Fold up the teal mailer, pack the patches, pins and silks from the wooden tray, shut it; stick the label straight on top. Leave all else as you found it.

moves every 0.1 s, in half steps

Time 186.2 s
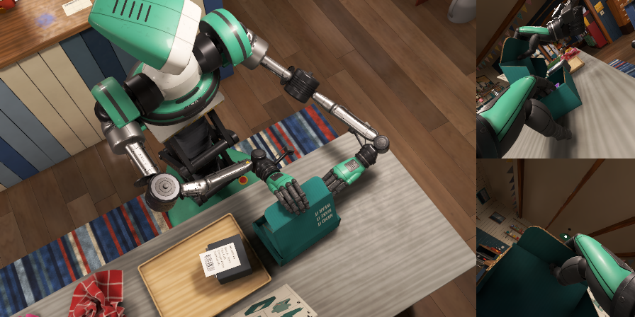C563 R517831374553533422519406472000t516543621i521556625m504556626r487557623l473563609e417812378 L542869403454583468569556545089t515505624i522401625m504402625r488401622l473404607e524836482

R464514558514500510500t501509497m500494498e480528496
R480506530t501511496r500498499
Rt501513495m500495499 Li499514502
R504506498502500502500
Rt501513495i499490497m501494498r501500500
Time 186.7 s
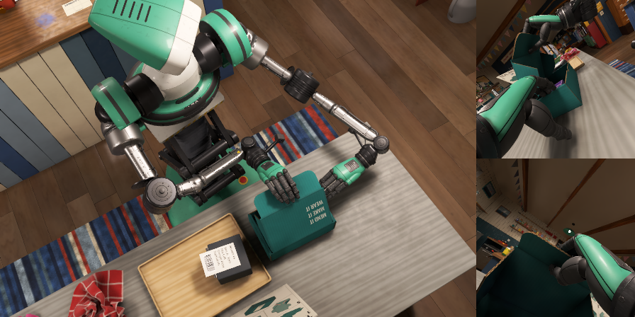C563 R512832382551540424523408467000t517542621i522555625m503555626r487555622l473563609e414816378 L542869403454583468569556545089t515505624i521401625m505400625r488401622l473404607e524836482

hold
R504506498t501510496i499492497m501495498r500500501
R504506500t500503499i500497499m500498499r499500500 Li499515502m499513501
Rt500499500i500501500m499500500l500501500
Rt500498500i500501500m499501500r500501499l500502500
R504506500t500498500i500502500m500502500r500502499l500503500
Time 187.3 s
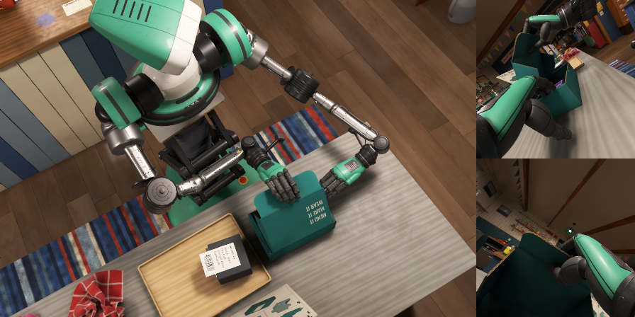C563 R512833382551541424523409466000t516541622i522557626m503556627r487556622l473563609e414816378 L542869403454583468569556545089t515505624i521401625m504400625r488401622l473404607e524836482

R502504500t500498500i500502499m500503499r500503500l500503500
R500502506502498502500t500493500i500506499m500507499r500507500l500506500
R488494528510494506500t499485502i500512499m501512498r500512500l500511500 Lm500514500
R476484554516490512500t499480502i500519498m501517498r500516500l500515500
R470478564520490514500t499478502i499523498m501517499r500518500l500517500e490488492 Li500516502
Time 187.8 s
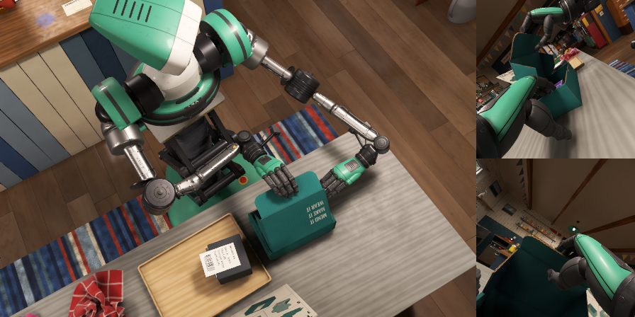C563 R509831388552547429528412462029t516527623i522571625m504570625r487569622l473576609e412816377 L542869403454583468569556545089t515505624i521401625m504401625r488401622l473404606e524836482

R474476554522490514500t499478501i498525497m500514500r501513500l500516499e494486494
R488464528526494516500t500486500i499512500m500515499r501512500l500510499e496482494 Li500515503
R502448504530498520500t500494500i500501502m500512499l500503500e498478492
R514432480536502522500i501494502m500504500l500498501e500470492
R522430464540502524500m500498501l500497501e506468496
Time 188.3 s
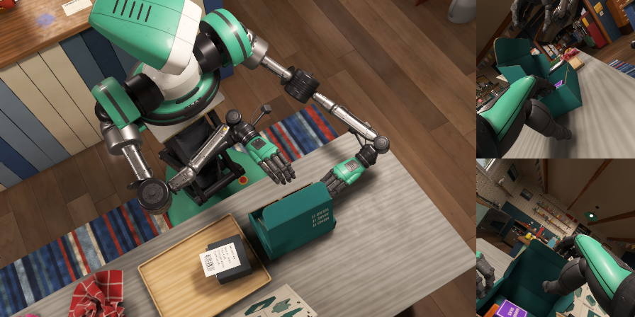C563 R506820395546570445542428444068t515507624i521589625m504591624r488586622l472591609e412811375 L542869403454583468569556545089t515505624i521401626m504401625r488401622l472404606e524836482

R530434446540508524500m500496501e514466502 Lm500514501
R534444438536512522500m500497500e524466508 Li500516502
R526466454524508514500
Rm500499500 Li501516501
hold
